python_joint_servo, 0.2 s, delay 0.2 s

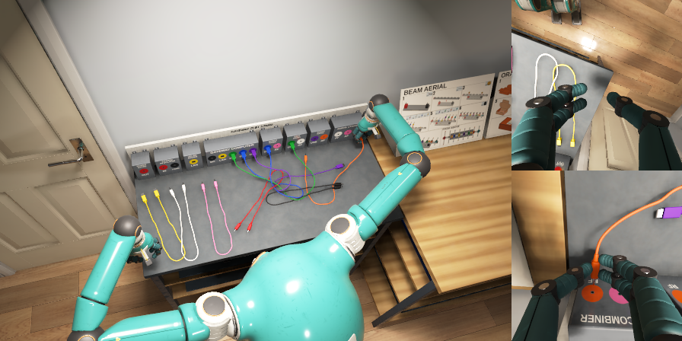R joints 86 110 -77 74 111 -78 -95, 420 -651 69, 6 -1 -100, 18 98 0, 6, tips 0 -14 145, 12 10 146, -12 8 146. L joints 98 103 -55 124 112 -95 -41, 382 328 147, 1 -1 -100, 0 100 -1, 27, tips 0 23 146, 12 -21 147, -12 -21 147. Torso joints 410. Base. Camera -161 270 1384, 44 -29 -85, -53 -85 2
right.servo_j([1.504, 1.923, -1.340, 1.298, 1.932, -1.365, -1.656])
right.gripper.move(0.006)
right.move_thumb(0.000, -0.014, 0.145)
right.move_index(0.012, 0.010, 0.146)
right.move_middle(-0.012, 0.008, 0.146)
left.servo_j([1.715, 1.794, -0.965, 2.170, 1.956, -1.662, -0.716])
left.gripper.move(0.027)
left.move_thumb(0.000, 0.023, 0.146)
left.move_index(0.012, -0.021, 0.147)
left.move_middle(-0.012, -0.021, 0.147)
torso.move(0.410)
base.move(0.000, 0.000, 0.000)

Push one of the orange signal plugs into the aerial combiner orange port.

right.servo_j([1.505, 1.912, -1.336, 1.281, 1.926, -1.370, -1.664])
right.gripper.move(0.000)
right.move_thumb(0.000, -0.001, 0.139)
right.move_index(0.012, -0.002, 0.141)
right.move_middle(-0.012, -0.001, 0.142)
